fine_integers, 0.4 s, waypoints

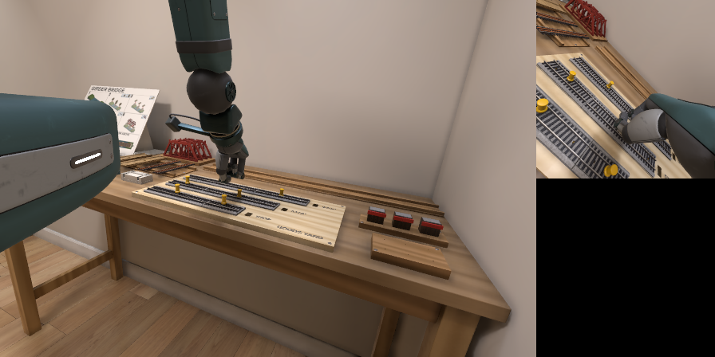R 231 460 41, 0 0 -100, 38 93 0, 0, tips 35 65 102, 20 42 63, 6 40 64. Base. Camera 280 -81 226, 6 96 -27, 100 -4 8
23110,46001,4103,6021,30818,50,0,3482,6521,10216,2044,4240,6347,550,4023,6389,0,0,0

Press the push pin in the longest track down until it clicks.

21309,51076,4103,6031,30804,47,0,3477,6553,10266,2046,4243,6321,601,4075,6387,-3,0,-1
